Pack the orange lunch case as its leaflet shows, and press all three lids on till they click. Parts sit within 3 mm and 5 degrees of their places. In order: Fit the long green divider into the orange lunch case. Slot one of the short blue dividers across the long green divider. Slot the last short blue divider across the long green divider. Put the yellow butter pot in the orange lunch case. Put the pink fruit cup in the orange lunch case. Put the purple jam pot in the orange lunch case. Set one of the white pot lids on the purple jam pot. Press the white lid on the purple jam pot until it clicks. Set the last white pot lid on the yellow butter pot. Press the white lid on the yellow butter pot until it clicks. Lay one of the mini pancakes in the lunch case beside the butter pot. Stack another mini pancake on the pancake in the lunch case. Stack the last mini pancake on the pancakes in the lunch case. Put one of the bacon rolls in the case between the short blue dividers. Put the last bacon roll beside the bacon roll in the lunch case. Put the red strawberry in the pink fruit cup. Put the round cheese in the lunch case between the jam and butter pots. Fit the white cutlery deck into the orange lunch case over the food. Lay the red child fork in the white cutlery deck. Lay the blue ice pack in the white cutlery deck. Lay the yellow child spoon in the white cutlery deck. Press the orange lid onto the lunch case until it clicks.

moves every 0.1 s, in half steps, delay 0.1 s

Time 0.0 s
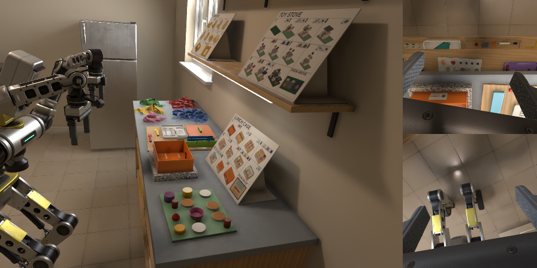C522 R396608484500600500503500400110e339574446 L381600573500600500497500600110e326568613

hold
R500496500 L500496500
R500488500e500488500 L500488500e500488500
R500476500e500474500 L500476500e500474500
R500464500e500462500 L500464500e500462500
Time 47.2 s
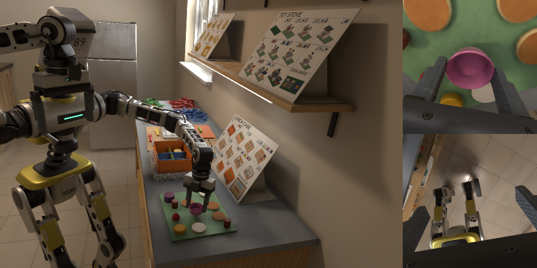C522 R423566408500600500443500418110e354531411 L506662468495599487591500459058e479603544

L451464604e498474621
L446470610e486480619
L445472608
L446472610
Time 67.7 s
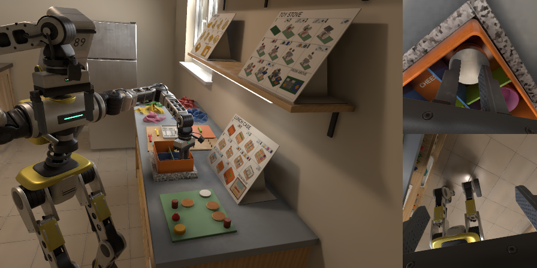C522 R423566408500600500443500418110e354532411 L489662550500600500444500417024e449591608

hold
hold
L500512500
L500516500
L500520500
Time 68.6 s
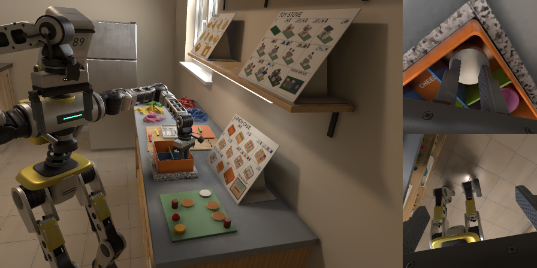C522 R422566408500600500443500418110e354532411 L489662550501600500444500417024e450591608

hold
L500512500
L500492500
L500462500
L499430498
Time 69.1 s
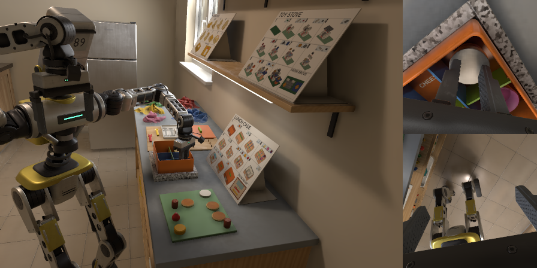C522 R423566408500600500443500418110e354532411 L489660550499600500444500417024e449590608

L504418492500506500500
L513426477501516502500
L528466448504538505500
L543510421508556507538e585520424
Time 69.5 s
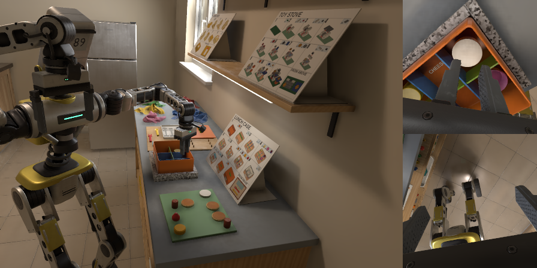C522 R423566408500600500443500418110e354532411 L491645546499600501437500422024e454591604

L550534408511566507500e590516405
L552538407511568507500e580518395
L551538410511568504500
L553540408511566501500
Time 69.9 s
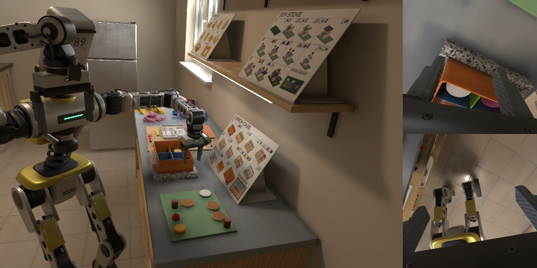C522 R423566408500600500443500418110e354532411 L502651527495599510408500461062e472596582

L553540408511566501500
L551538412510564500500
L543530429509554498500
L534522449506540498500
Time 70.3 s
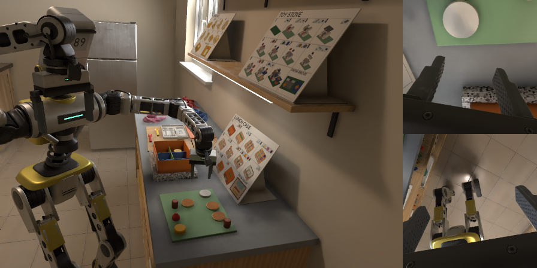C522 R423566408500600500443500418110e354532411 L512659508501598519400499508062e479599559

L519512472503520498500
L508504491500506497500
hold
hold
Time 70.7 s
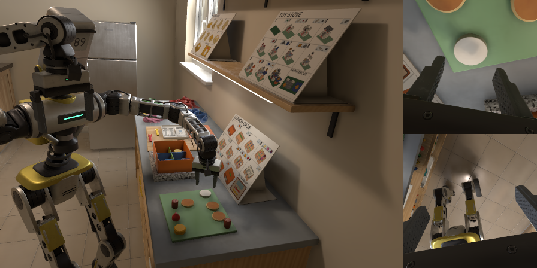C522 R423566408500600500443500418110e354532411 L516661503504598521402500522062e479600554

L500502500496514501500
L500504500491526502500
L500516503490528503500
L500530503492522503500
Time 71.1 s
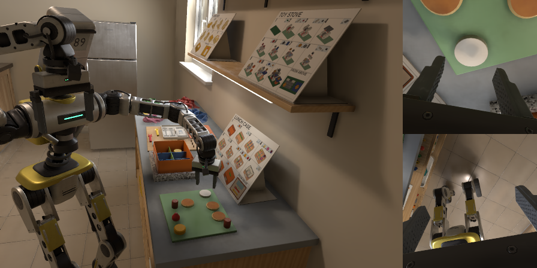C522 R423566408500600500443500418110e354532411 L516662503506599516406500533062e479600558

L500542503497512502500
L501546502498504501500
L500538500
L500526500
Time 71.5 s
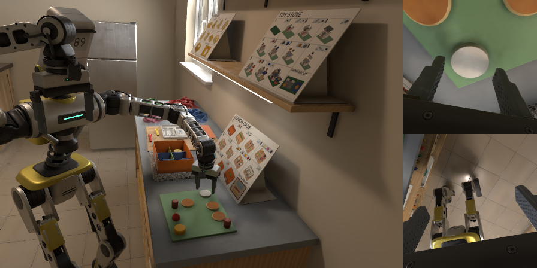C522 R423566408500600500443500418110e354532411 L516671503505599513409500541062e478604558

L500514500
L498504501500500500497
L500500500
hold
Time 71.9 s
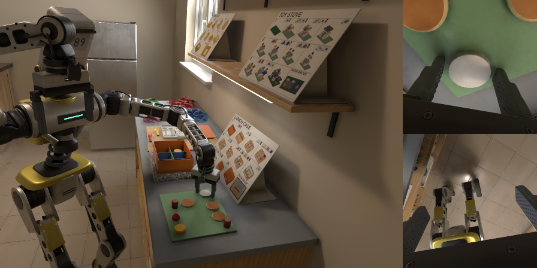C522 R423566408500600500443500418110e354532411 L516673503506599513409500541059e478604558

L500500500500500500497
hold
L500500500500500500497
hold
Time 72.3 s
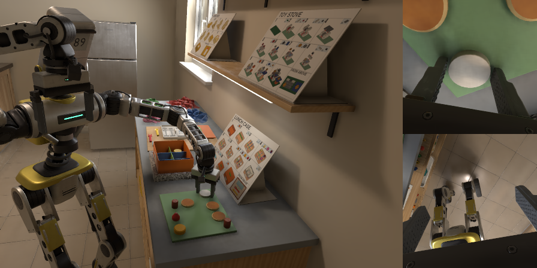C522 R423566408500600500443500418110e354532411 L516673503506599513409500541053e478604558

L500500500500500500497
hold
L500500500500500500497
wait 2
L498494501
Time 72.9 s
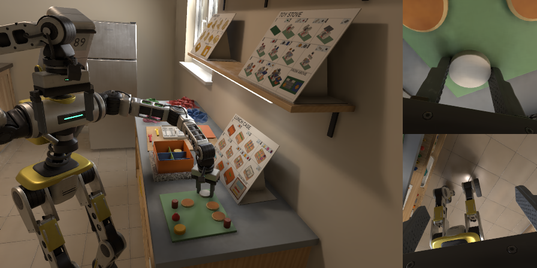C522 R423566408500600500443500418110e354532411 L516673503506599513409500541050e478604558

L498470507
L494444515
L483432541
L471434568
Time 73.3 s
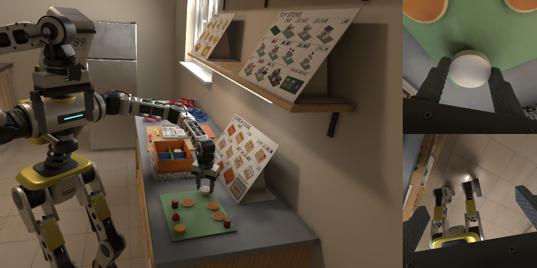C522 R423566408500600500443500418110e354532411 L515665505506599513409500541050e478600564

L461442586
L457448594
L456452597
L456458600
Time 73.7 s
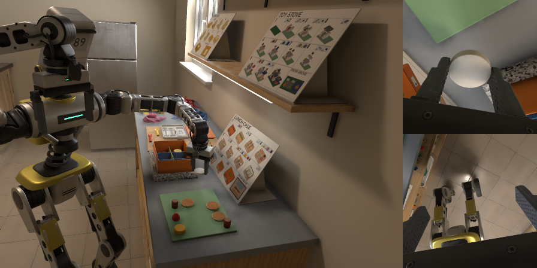C522 R423566408500600500443500418110e354532411 L507652524506599512409501541050e470595585

L456468603
L454480604
L452492605
L451498606
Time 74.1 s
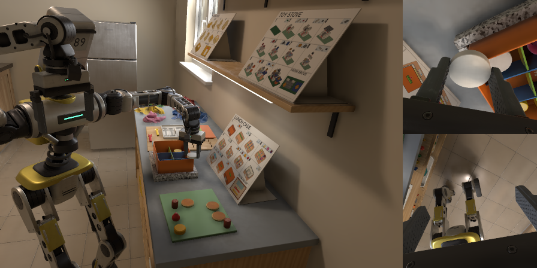C522 R423566408500600500443500418110e354532411 L497646546506599512409501541050e454591604

L451500606
L454500607e397488560
L454500607e392494551
L456500600
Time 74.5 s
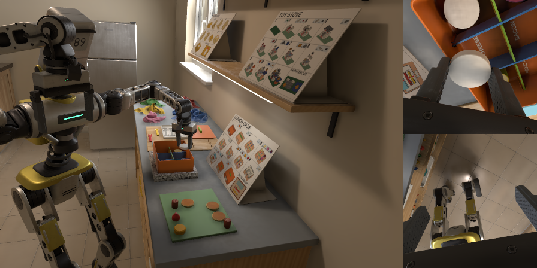C522 R423566408500600500443500418110e354532411 L486646570506599513409500541050e431588617

L463500582
L473500559
L486500531
hold
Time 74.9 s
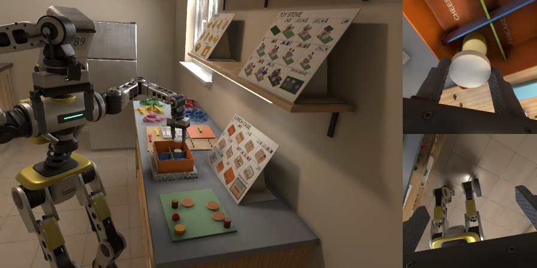C522 R423566408500600500443500418110e354531411 L479646585506599512409500541050e417586621

hold
hold
L501520502
L501540504
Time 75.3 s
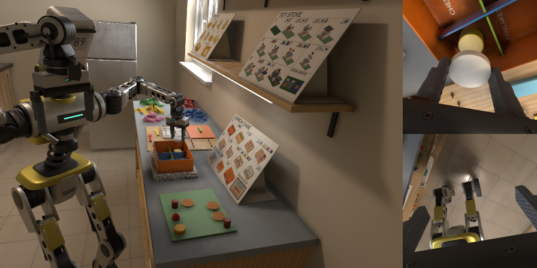C522 R423566408500600500443500418110e354531411 L479647586506599513409500541050e417586621

L501554504
L501556502e507506499
L500550500
L500540500
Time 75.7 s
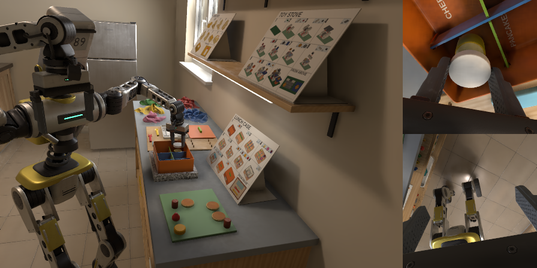C522 R423566408500600500443500418110e354532412 L479658586505599513409500541050e419587620

L500528500
L499520498
L500510500
hold
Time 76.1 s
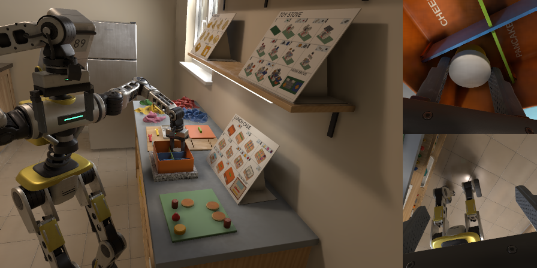C522 R423566408500600500443500418110e354532412 L479664586506599513409500541050e421586620

hold
L502504499500500500503
hold
L500500500
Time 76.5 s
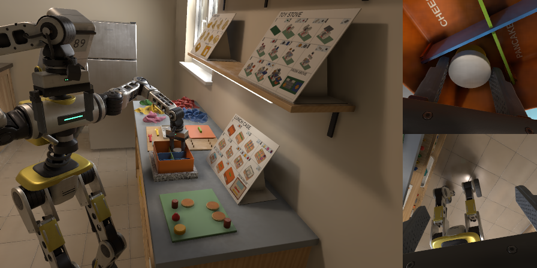C522 R423566408500600500443500418110e354532412 L479664586506599513409500541053e421587620

L500482500
L500470500
L500478500
hold
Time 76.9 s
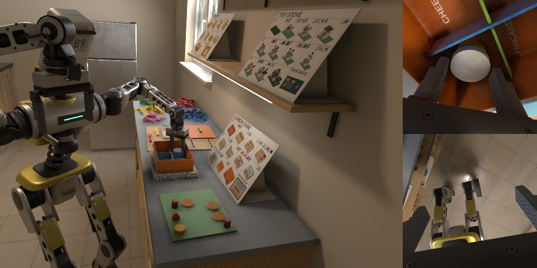C522 R423566408500600500443500418110e354532412 L479660586506599513409500541053e420586620

hold
L500500500
L500500500500500500471
hold
hold
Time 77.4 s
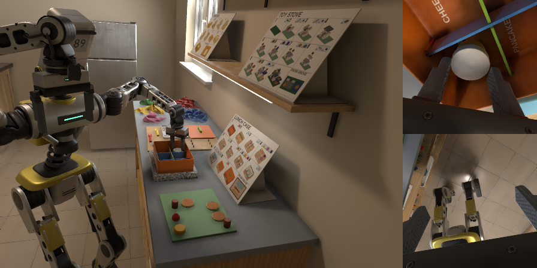C522 R423566408500600500443500418110e354532412 L479660586506599513409500541024e420586620

hold
L500500500498500501500
L500502500486500505500
L499504498477500510500
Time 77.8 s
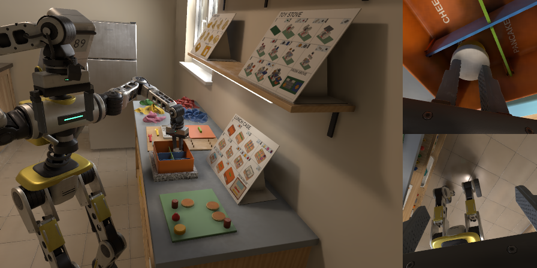C522 R423566408500600500443500418110e354532412 L479660586504600509409500541024e419586620

L499510498482500509500
L500514500491500505500
L500510500
hold
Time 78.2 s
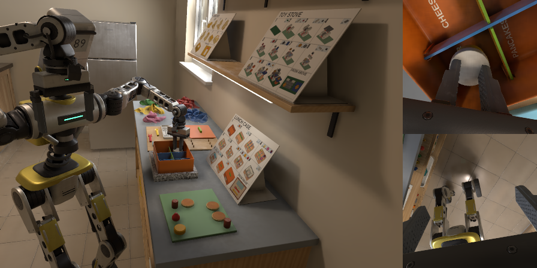C522 R423566408500600500443500418110e354532412 L479662586500600500409500541024e419587621

L500506500
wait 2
L500510500
L500516500e501508502
L500520500
L500522500
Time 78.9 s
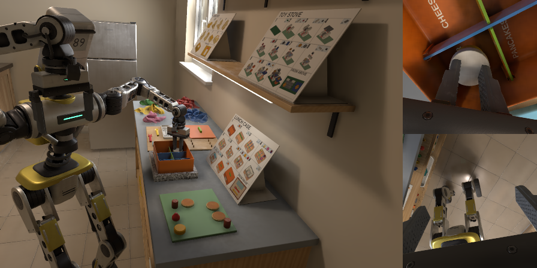C522 R423566408500600500443500418110e354531411 L479662586500600500409500541024e419587621

L500526500
L500528500
L500530500
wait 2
L500510500
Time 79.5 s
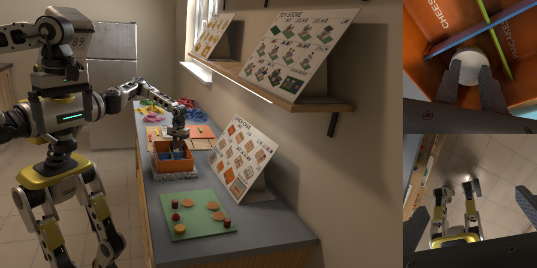C522 R422566408500600500443500418110e354531411 L479662586500600500409500541024e419587621

L500488500
L500456500
L499426496
L503420478e498502501
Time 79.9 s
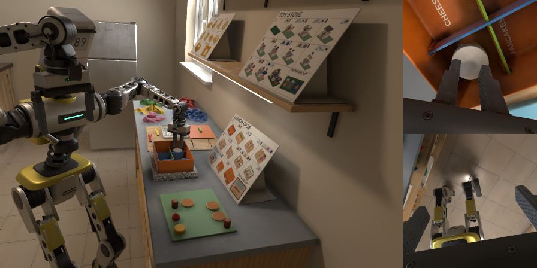C522 R423566408500600500443500418110e354531411 L479653586500600500409500541024e417587621

L508432455e526508495
L516458422e557508489
L521484393500500500539
L522498379
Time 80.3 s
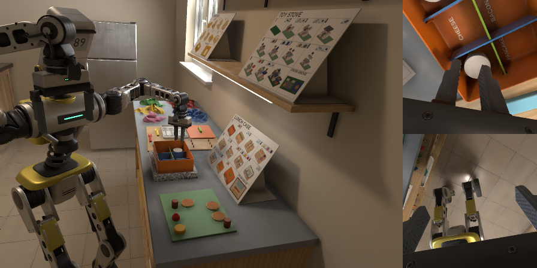C522 R423566408500600500443500418110e354532411 L482644570500600500409500541033e428588618

L521502377
L521504377
L521510380
L522518382
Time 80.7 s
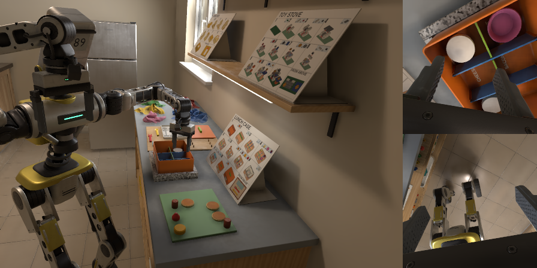C522 R423566408500600500443500418110e354532411 L486645544500600500409500541063e451591606

L522526382
L521532383e580514408
L521536383e569514403
L522536384e560516398
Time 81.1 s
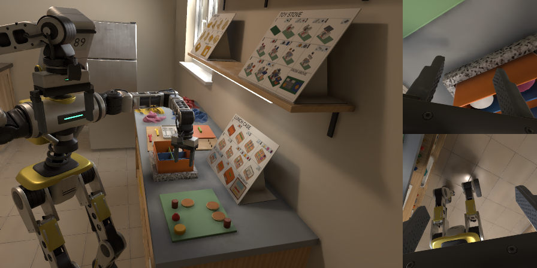C522 R423566408500600500443500418110e354531411 L491651518500600500409500541063e469594586

L522538384
L522536384
L520534388
L516528409
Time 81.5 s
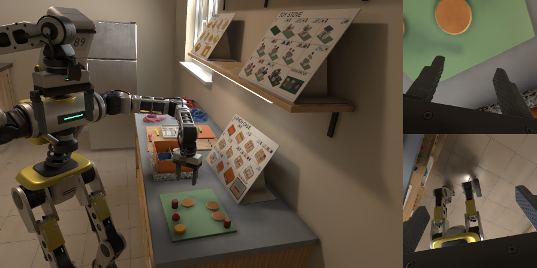C522 R423566408500600500443500418110e354532411 L496659493499600500409499541063e478599563

L513522435
L509512465
hold
hold
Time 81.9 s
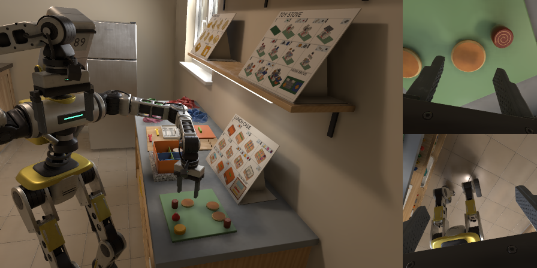C522 R423566408500600500443500418110e354532411 L498662484500600500409500541063e479600553

hold
L500500500
hold
L500510500
L501528502
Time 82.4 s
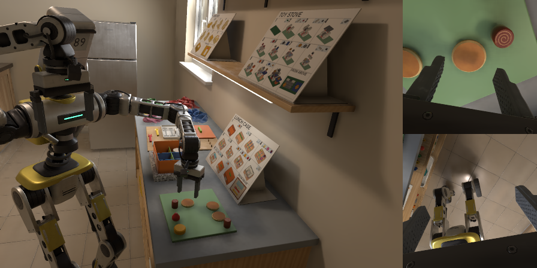C522 R423566408500600500443500418110e354532411 L498662484500600500409500541063e479601554

L502542503
L504546502
L501538502
L500528500
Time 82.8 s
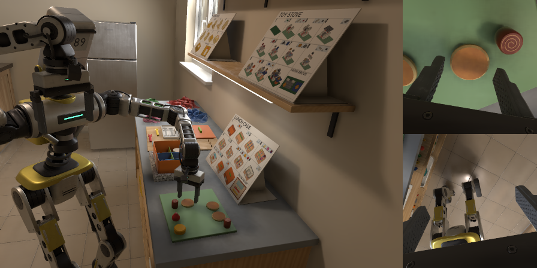C522 R423566408500600500443500418110e354532411 L498671485500600500409500541063e479604553

L500516500
hold
L500500500500500500497
hold
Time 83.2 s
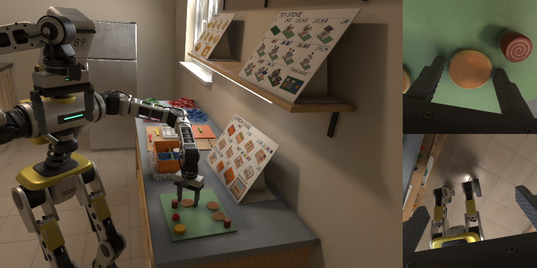C522 R423566408500600500443500418110e354532411 L498673485500600500409500541063e479605553

L500500500500500500497
hold
L500500500500500500497
hold
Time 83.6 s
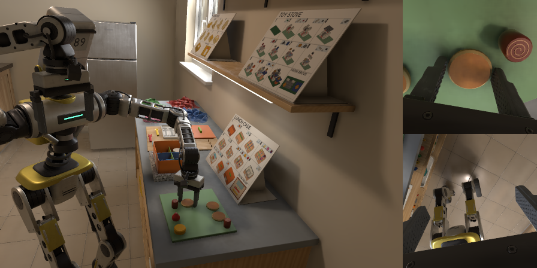C522 R423566408500600500443500418110e354532411 L498673485500600500409500541055e479605553

L500500500500500500497
hold
hold
L500500500500500500497
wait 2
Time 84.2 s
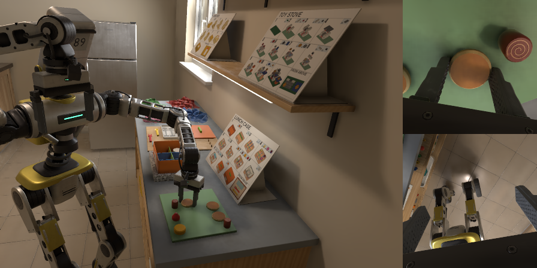C522 R423566408500600500443500418110e354532411 L498673485500600500409500541051e479605553

L498482504500500500497
L496450511
L485432537
L471438573500500500497
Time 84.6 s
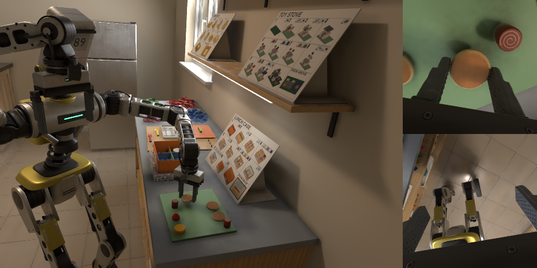C522 R423566408500600500443500418110e354532411 L497665488500600500409500541049e479602558

L460448599
L456454610
L453458612
L453458612501500502497
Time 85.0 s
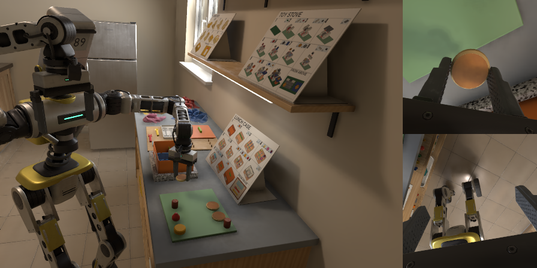C522 R423566408500600500443500418110e354532411 L487654511501600499409501541047e472596581

L453462615
L452468618
L452478618
L452488618
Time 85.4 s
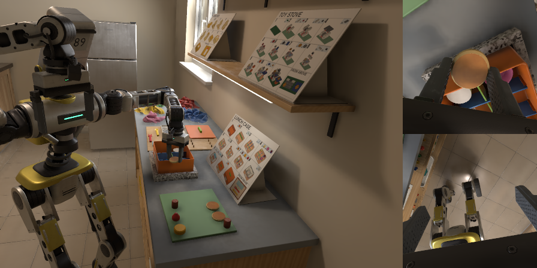C522 R423566408500600500443500418110e354532411 L477647536501600500409501541046e454591604

L451496619e372480586
L449500620501500502497e358486572
L451500619
L452500618
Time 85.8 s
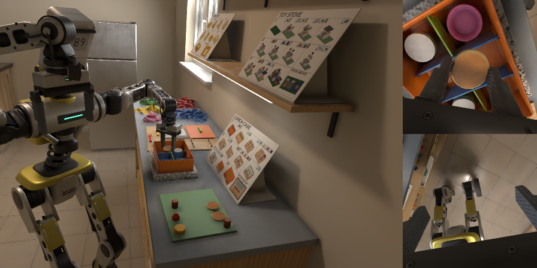C522 R423566408500600500443500418110e354532411 L466646561500600500409500541045e424587620

L457500607
L465500585e391496506
L479500554e436502499
L491500525
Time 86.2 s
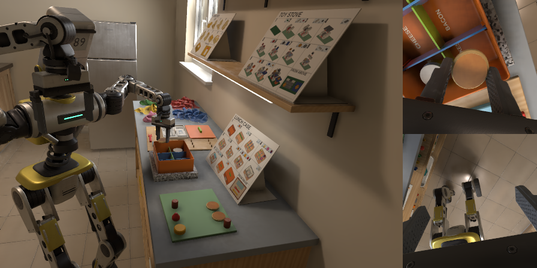C522 R423566408500600500443500418110e354532411 L459646579500600500409500541044e400585621

hold
hold
hold
L503518500
L503538500
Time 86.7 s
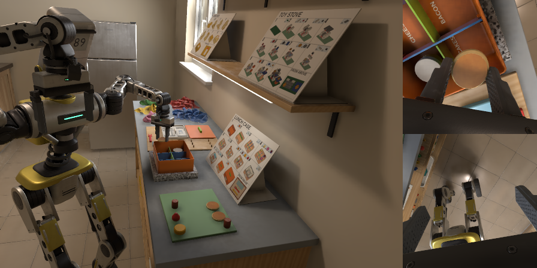C522 R423566408500600500443500418110e354532411 L458647580500600500409500541044e400585621

L501550502
L500556500
L500558500e514508502
L500556500e512510503
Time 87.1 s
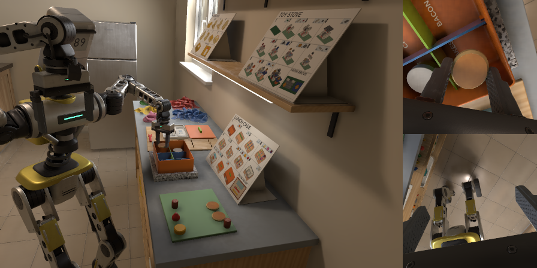C522 R423566408500600500443500418110e354532411 L459658580499600500409499541044e403586622

L500548500
L500540500
L500528500
L500518500
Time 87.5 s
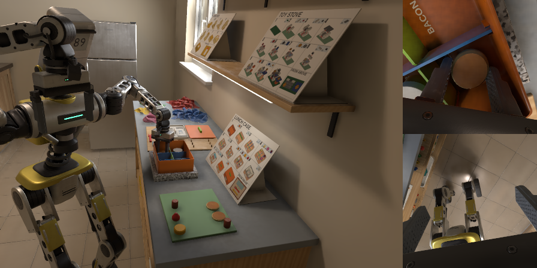C522 R423566408500600500443500418110e354532411 L459668581500600500409499541044e406586622

L500508500
L500502500
hold
hold
L500500500500500500512
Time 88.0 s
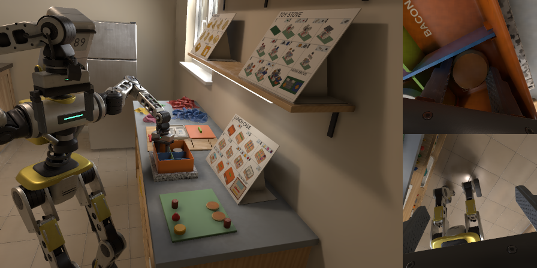C522 R423566408500600500443500418110e354532411 L459670580500600500409500541044e407586622

hold
hold
hold
L500484500
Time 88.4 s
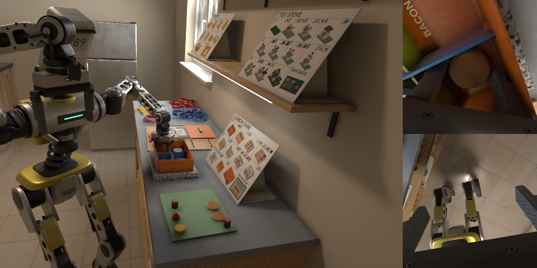C522 R423566408500600500443500418110e354532411 L459670580500600500409500541056e407586622

L500454500e476498501
L500428500e467500500
L500418500
L505416491500500500500
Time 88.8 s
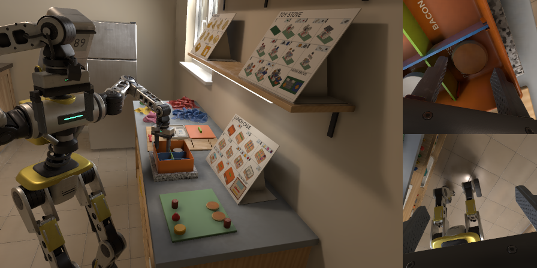C522 R423566408500600500443500418110e354532411 L459656580500600500409500541056e402586621

L516420475
L534440449
L552470420
L565492401500500500507
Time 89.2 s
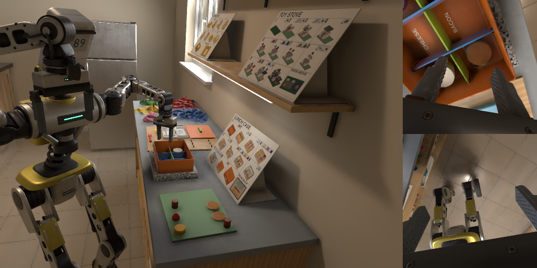C522 R423566408500600500443500418110e354532412 L465644570500600500409500541056e415585621

L569500396
L568504395
L568506395
L568512395
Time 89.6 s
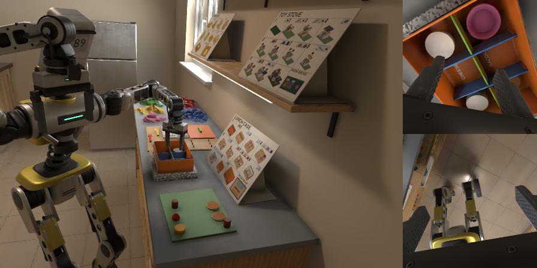C522 R423566408500600500443500418110e354532412 L481644548500600501409500541063e445589610

L566520396e604520419
L566524399e589514416
L567526400e579512406
L567530397
